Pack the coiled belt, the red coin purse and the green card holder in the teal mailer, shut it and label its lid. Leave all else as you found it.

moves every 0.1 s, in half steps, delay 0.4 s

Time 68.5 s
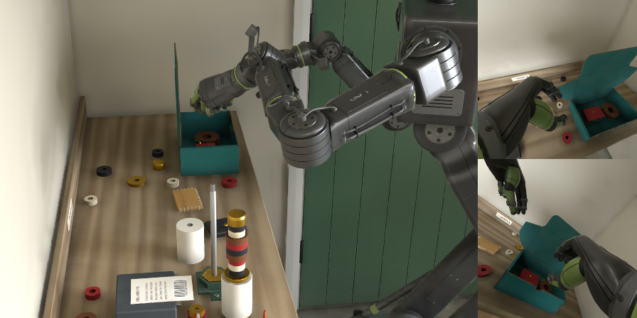C527 R508685711443582493419442490036t515521624i521573625m504572625r488573622l473575609e609710734 L486678669494582557599500511046t515484626i523422627m506424626r490461569l479462560e531654570

Lt500509498i499495499m499490499r500463506l494449507
Lr500483498l499474495
Lm500496499r500491499l500490496
Lr500494499
Ll500496498
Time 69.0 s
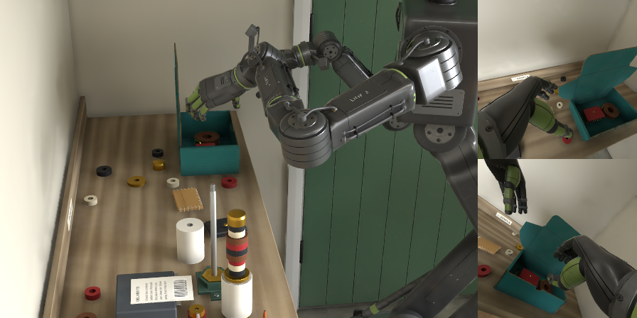C527 R508685711443582493419442490036t515521624i521573625m504572625r488573622l473575609e609710734 L486678669494582557599500511096t515510624i521396625m504396626r488401623l472403606e531654570

hold
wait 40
R497482503500500497500 L501494499t500485501i500515501m500511500r500511500l500508504
R490468509500500494500 L500492500t500484501i500516501m500512500r500512500l500509505
R469466528499498490500 L496490498t500485501i500514501m500512500r500512500
R448476547496496484500 L490490498501500501500t500488500i500512500m500512500r500511500l500506503
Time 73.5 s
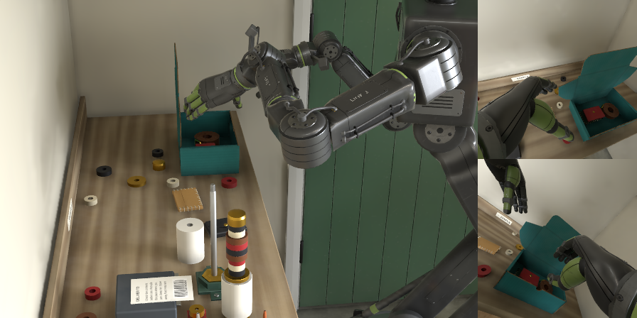C527 R508685711443582493419442490036t515521624i521573625m504572625r488573622l473575609e609710734 L486678669493582557599500511096t515512623i521394624m504394625r488393622l472395602e531654570

R436488567497496479500 L485492495503498503500t500487500i500513500m500512500r500512500l500509503
R433500578498496477500 L480496494501496504500t500487500i500511500m500512500r500512500l500511502
R434500582497496476500 L479500492503496506500t500489500i500511500m500512500r500512500l500511501
R436494581495496474500 L478500493503496506500t500493500i500505500m500512500r500511500l500512500
R432482576494496473500 L473496495t500498500i500505500m500505500r500505500l500505500
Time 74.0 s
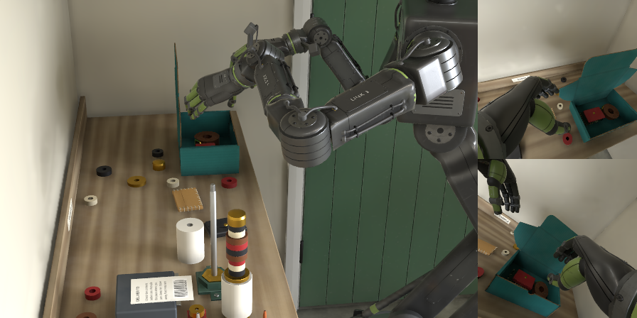C527 R498679721453588491413453489036t515521624i521573625m504572625r488573622l473575609e591704743 L483676668493581558599501512061t515490625i521417626m504412625r488412622l472407608e531653570

R428474572494498473500 L472490499t500498500m500504500r500505500l500505500
R422470566494500473500 L472490502501500499500i500504500m500501500r500502500l500503500
R418472556494500476500 L474492502500500497500i500501500m500502500
R417474543494500479500 L477494505497500497500t500496499i500502499
R422482533495500480500 L480496505t500499500i500499500
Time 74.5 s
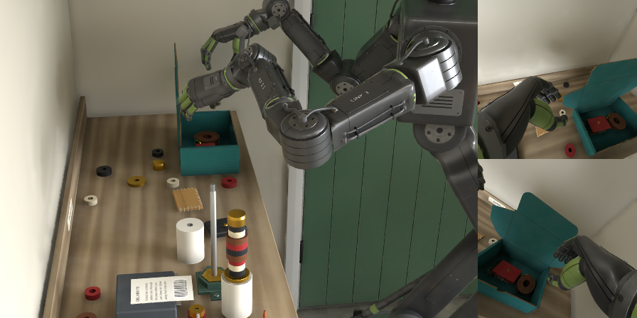C527 R480677742477596485404475487036t515521624i521573625m504572625r488573622l473575609e571687754 L476676667488580558599504514039t515480625i521427625m504426625r488425622l472422609e531654571

R432494524496500484500 L481500503499500499500
R444504513498500489500 L484502504500502497500
R463512504500500492500 L486502505499502499500t500501500i500499500
R480518499500500494500 L487502504499500499500
R493514498 L493504504
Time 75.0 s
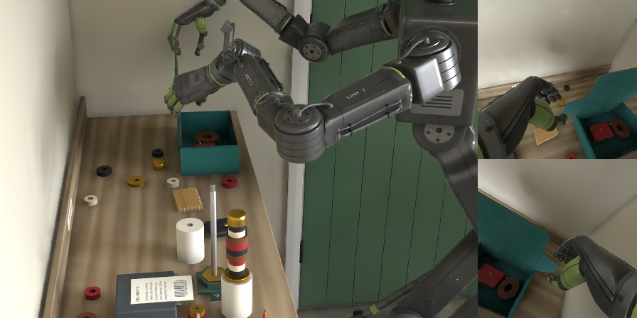C527 R461672753496598480401494487036t515521624i521573625m504572625r488573622l473575609e551660754 L470675668490581558599502514034t515477624i521429625m504427625r488427622l472425609e529653574

L497504506e495496507
L498504504
L500502503
hold
hold
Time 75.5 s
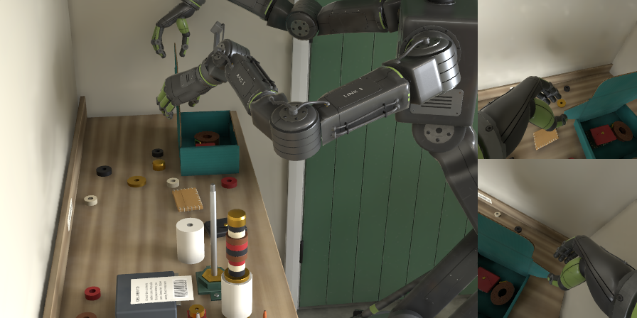C527 R454675754503598479401500487036t515521624i521573625m504572625r488573622l473575609e546651751 L466677670492582557599500513036t515479624i521428625m504427625r488427622l472425609e527652576

hold
hold
hold
R504498496 L503496497
hold
R506498497
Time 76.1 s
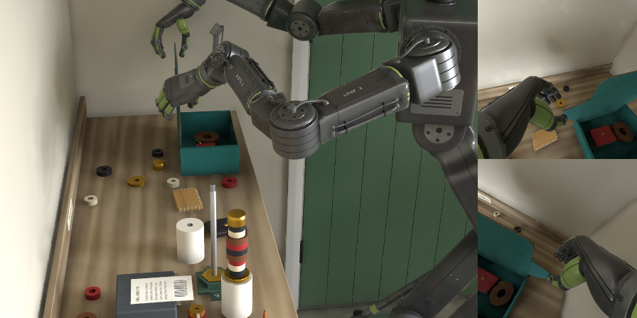C527 R454676754502598479401500487036t515521624i521573625m504572625r488573622l473575609e546651751 L465678670492582557599500513036t515479624i521428625m504427625r488427622l472425609e527652577

hold
hold
R507508499500502500500 L501508507500504500500
R511518500501504499500 L499518517499506499500
R511530500501504499500 L500526524
R510534499t500505500i500495500m500495500r500495500l500495500 L500526527t500495500i500505500m500505500r500505500l500505500
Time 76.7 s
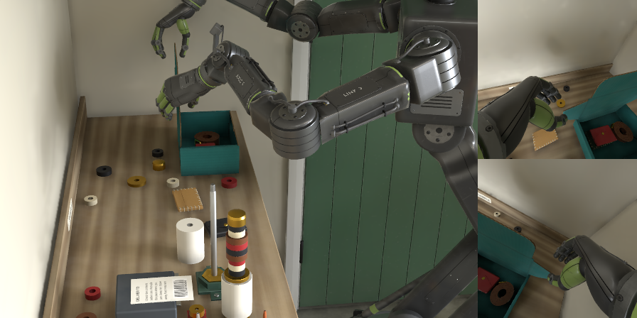C527 R454676754502598479401500487036t515521624i521573625m504572625r488573622l473575609e546652751 L466678670492582557599500514036t515479624i521428625m504427625r488427622l472425609e527652577

R510534496 L500528524
R510528496i500495500m500495500r500495500l500495500 L501526521i500505500m500505500r500505500l501505500
R507522496t500504500i500494500m500495500r500495500l500495500 L501520516t500496500i500505500m500505500r500505500l501505500
R504516496t500504500i500495500m500495500r500495500l500495500 L501514510t500496500i500505500m500505500r500505500l500505500
R503508494t500504500i500494500m500495500r500494500l500495500 L501508504t500496500i500505500m500505500r500505500l500505500
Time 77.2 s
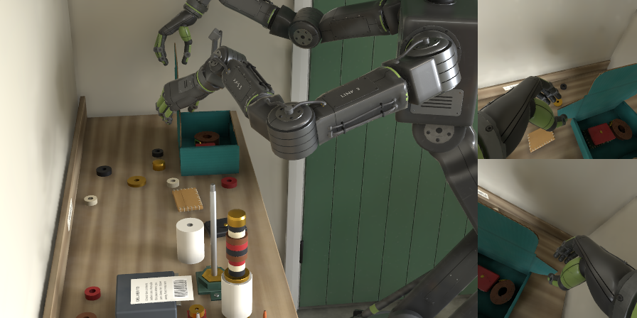C527 R456683754503598480401500489032t515523624i521571626m504570625r488571622l472573609e549659752 L465684675494582557599499511032t515477624i521430625m504430625r488429622l472427609e526656582

Rt500504500i500494500m500495500r500494500l500495500 Lt500496500i500505500m500505500r500505500l500505500
Rt500504500i500494500m500495500r500494500l500495500 Lt500496500i500505500m500505500r500505500l500505500
Rt500504500i500494500m500495500r500494500l500495500 Lt500496500i500505500m500505500r500505500l500505500
Rt500504500i500494500m500494500r500494500l500495500 Lt500496500i500505500m500506500r500506500l500505500
Rt500504500i500494500m500494500r500494500l500494500 Lt500496500i500505500m500506500r500506500l500505500
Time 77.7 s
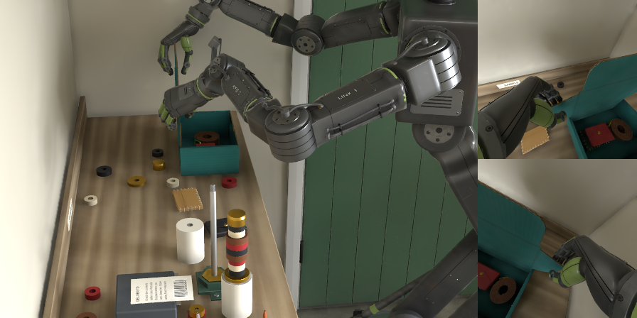C527 R457688753503598480401500489017t515530624i521561626m504562625r488562622l472564609e550662751 L465688679494582557599499511017t515470624i521438625m504438625r488437622l472435609e526658584

Rt500504500i500494499m500494499r500495500l500494500 Lt500495500i500506500m500506500r500506500l500505500
R504498499500502500500t500505500l500495500 Lt500495500i500506500m500505500r500505500l500505500
R508498500497512500500t500505500i500498500m500497500 L508498500500490500500t500495500
R514498501494522500500t500503499i500498499m500499500r500495500l501495500 L514498501500478500500t500496499i500502499m500501499r500506499l501506500
R517498501494530500500t501507497i499494498m500498499 L518498502500468500500t501490497i499504498m500502498r500502499
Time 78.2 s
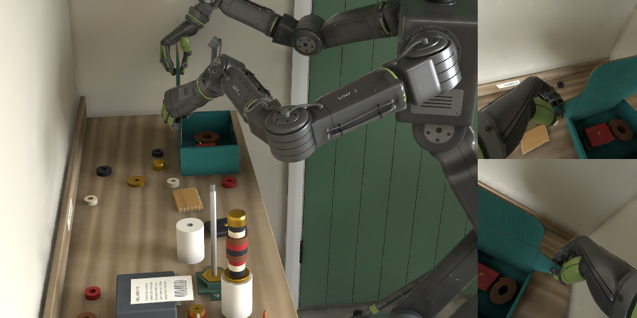C527 R457688753503598480401500489004t515535624i521554626m504554626r487554622l472557609e550662751 L465688679494582557599500511005t515465624i521445626m504446626r488445622l472442609e526658584

R518500499493536501500t501512495i499491496m500496497 L520498506501462501500t501485494i499506497m500504497r500503498e493508534
R521498499490540501500t502514495m500496497r500498499 L521498508500460500500t502484494i500503498m500503498r501504498
R523498495490540501500t501512496i500494498 L524496511501460499500t502482494i500505498m500505499r501504498l500501500
R524498491490538501500t502514495r501497498 L523498514503460494500
R525498485490538501500t502513495m501495498r501496498 L522498518505460493500
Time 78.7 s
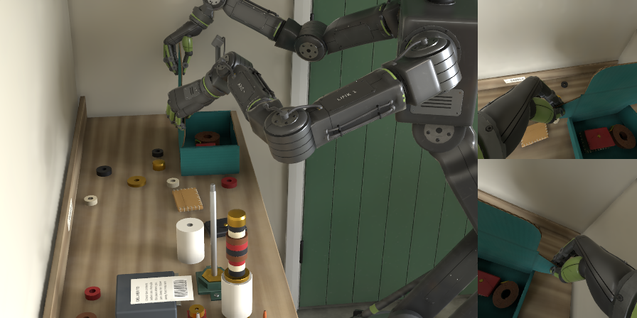C527 R459688753498597476400500507000t515537624i521551625m504552626r487549623l473550610e554669752 L467688679484582555596500528000t515464625i521451625m504448625r487448623l473450609e525660588

R523500481490538501500t502513495i499493497 L520498522507462493500m501505498
R522500477487538501500t502513496i499492497r501497499 L520498525509462492500
R521500475487538501500 L517498528513462491500e497504565
R517500474487538501500i499490496r500500501 L514500528515464489500i499507497r500500501
R515502472486538502500 L512500527516466491500t502483494m500503498r500500501
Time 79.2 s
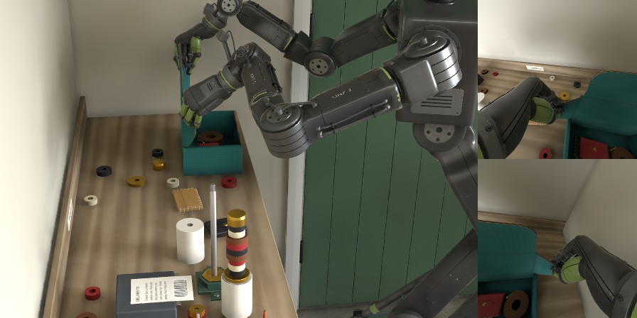C527 R464688752487595470409500542000t515538624i521552626m504552625r487548622l473549609e560680750 L471688681468582547579496561000t514463625i521451625m503449626r487449622l473451609e524663601

R514502471486538502500e506516480 L510500526519466491500
R514502474484536504500m500499500r500499499e507512490 L510502526521466494500m500502499r500502499
R515504475483534505500e511512498 L510504526524468500500
R518508475483532508500e516522491 L516506526525472507500
R522512480482532513500t498512495e526528493 L522510524525474512500
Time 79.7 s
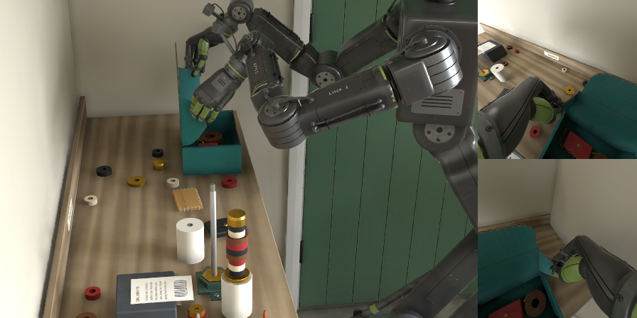C527 R469688747471590466432506573000t516539624i521554626m504550624r487547622l473549609e563686744 L475688687458579544550480584000t516463625i521449626m504451625r488451622l473451609e525665616

R526516481481528518500e540534496 L527514521523480522500
R529520484482524522500e550540492 L530520521520486531500t501480493i500506497e528544510
R530524489483520526500 L532524517513494535500e539558507
R531528493483516532500 L532526514507498537500e545564505
R530530494486510535500 L531528510503502538500e543556499
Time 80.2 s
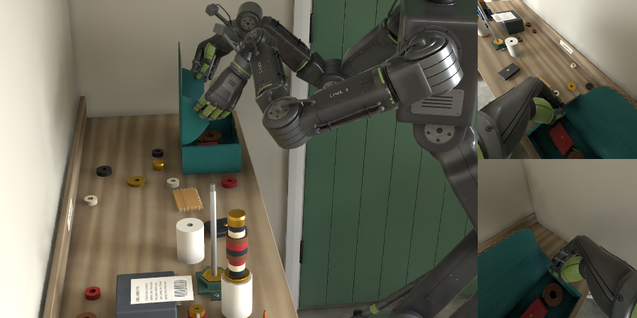C527 R472689743454581465455513588000t518538624i521555627m504550624r488545621l473549609e570693743 L477689691442568545529466589002t516466625i521450626m504448626r487451621l473451609e529671623

R528532496488506538500e590542488 L529532508498504537500e545554496
R524534497491504538500e592534491 L528532507496506537500i499504499r500501500e547552495
R521534499495500539500e590528488 L525532504493508534500e547548492
R518532502501496540500t497513495m500499500 L523530501487510531500e542540489
R515528505507492540500e572512496 L520528498483510526500e535532487
